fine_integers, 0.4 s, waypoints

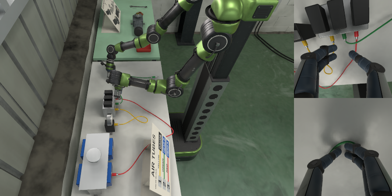R 623 -214 868, 0 0 -100, -41 -91 0, 6, tips 0 -12 146, 12 12 147, -12 10 147. L 540 104 1018, 6 5 -100, -28 -96 -6, 27, tips 0 22 145, 12 -22 146, -12 -22 147. Base. Camera 447 934 2057, -7 -61 -79, -100 7 4
62253,-21427,86832,-30685,6565,44,562,0,-1184,14603,1152,1156,14693,-1151,1020,14702,53972,10405,101823,-30531,4397,-879,2683,0,2225,14519,1151,-2171,14645,-1152,-2164,14676,0,0,0

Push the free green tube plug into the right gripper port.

62865,-21186,86820,-30579,6683,98,701,0,-899,14455,1151,1922,14992,-1151,1064,14718,52804,8932,101453,-30566,4131,-853,2731,0,2219,14523,1152,-2181,14640,-1152,-2170,14682,9,-8,-3
